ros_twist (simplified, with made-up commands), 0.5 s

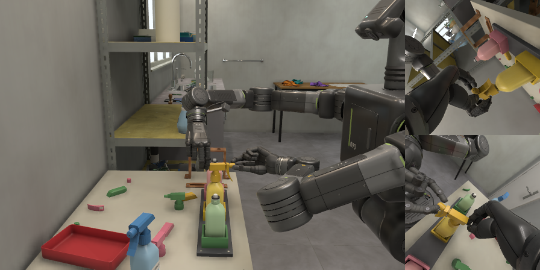R 496 -155 190, -2 0 -100, -13 99 0, 0, tips 16 44 124, 24 53 125, 5 51 125, -10 41 61, -22 40 55. L 393 -162 187, 100 8 -3, -8 100 0, 18, tips 14 -31 124, 22 -64 125, 5 -63 124, -10 -42 57, -22 -41 52. Base. Camera 481 855 564, 2 -97 -26, -100 -2 0

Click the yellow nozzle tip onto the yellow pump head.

right_twist: {linear: {x: -0.001, y: 0.000, z: 0.000}, angular: {x: 0.00, y: 0.00, z: 0.00}}
right_gripper: {position: 0.000}
right_thumb: {thumb_x: 0.000, thumb_y: 0.000, thumb_z: 0.000}
right_index: {index_x: 0.000, index_y: 0.000, index_z: 0.000}
right_middle: {middle_x: 0.000, middle_y: 0.000, middle_z: 0.000}
right_ring: {ring_x: 0.000, ring_y: 0.000, ring_z: 0.000}
right_little: {little_x: 0.000, little_y: 0.000, little_z: 0.000}
left_twist: {linear: {x: -0.022, y: -0.001, z: 0.001}, angular: {x: 0.00, y: 0.00, z: 0.00}}
left_gripper: {position: 0.023}
left_thumb: {thumb_x: 0.000, thumb_y: 0.000, thumb_z: 0.000}
left_index: {index_x: 0.001, index_y: 0.002, index_z: 0.000}
left_middle: {middle_x: 0.001, middle_y: 0.001, middle_z: 0.002}
left_ring: {ring_x: 0.000, ring_y: 0.002, ring_z: 0.012}
left_little: {little_x: 0.001, little_y: 0.003, little_z: 0.010}
cmd_vel: {linear: {x: 0.000, y: 0.000}, angular: {z: 0.000}}
